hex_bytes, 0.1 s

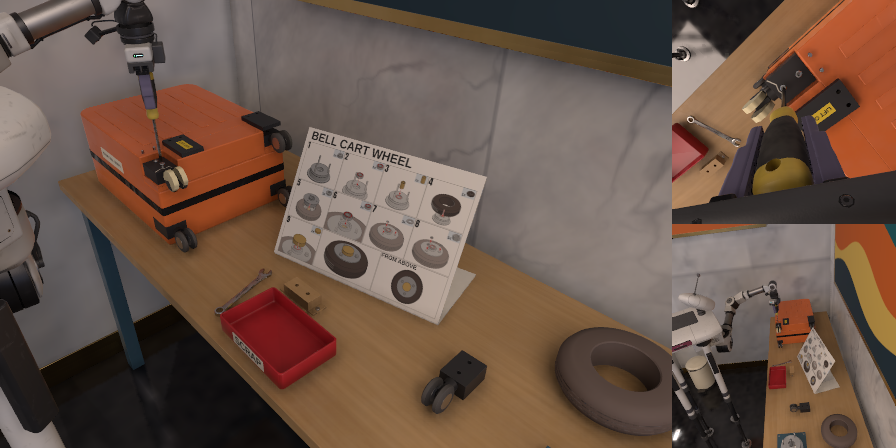R -390 394 1080, 0 100 0, -25 0 97, 33. Base. Camera 745, 0 55 84, 100 0 0

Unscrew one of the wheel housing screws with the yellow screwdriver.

8128058008017FBAC0FEF800800800
